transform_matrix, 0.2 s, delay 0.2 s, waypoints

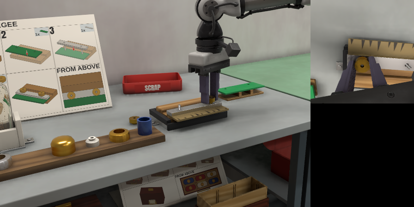R 694 179 858, 0 0 -100, -52 85 0, 27. Base. Camera -120 494 1128, 93 -20 -31, -22 -97 -5
matrix: -0.853 -0.522 0.000 0.694 -0.522 0.853 0.000 0.179 0.000 0.000 -1.000 0.858; gripper: 0.027
base: 0.000 0.000 0.000

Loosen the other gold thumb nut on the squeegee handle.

matrix: -0.637 -0.771 0.000 0.694 -0.771 0.637 0.000 0.179 0.000 0.000 -1.000 0.859; gripper: 0.037
